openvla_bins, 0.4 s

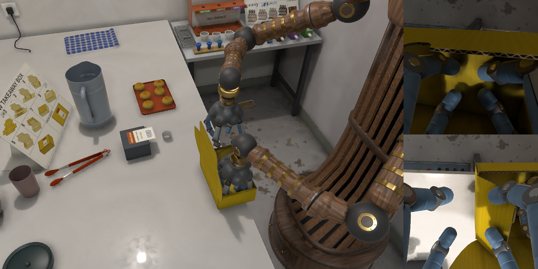R 88 9 1364, -4 73 68, -47 59 -66, 71, tips 0 -46 179, 45 0 179, 0 45 178, -45 0 179. L 112 198 1329, -10 58 81, 87 44 -20, 40, tips 0 26 173, 34 0 177, 0 -34 177, -28 0 174. Base. Camera 1836, 0 -72 -69

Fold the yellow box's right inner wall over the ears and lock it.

120 152 127 128 126 125 92 128 128 128 129 127 129 128 128 128 128 128 128 127 129 129 125 126 125 86 128 136 131 128 128 128 128 128 128 121 128 130 128 128 128
